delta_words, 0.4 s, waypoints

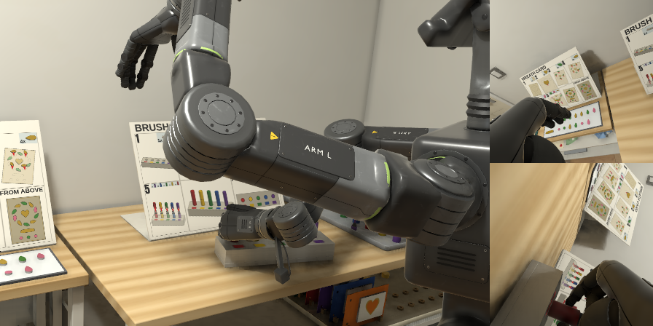R 14 474 1213, -6 38 92, -100 0 -7, 11, tips 15 28 124, 16 63 126, 7 45 63, -10 43 56, -22 42 51. L -134 126 975, 0 100 0, 81 0 -58, 96, tips 15 12 123, 21 -106 124, 4 -106 125, -13 -107 122, -28 -104 102. Base. Camera 543, 2 25 97, 100 -8 0

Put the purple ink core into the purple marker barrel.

R right 20 up 43 away 21 tipaway 0 open 2t500499500i500503500m500500507r500498506l500498505 L right 0 tipaway 0 B500500500
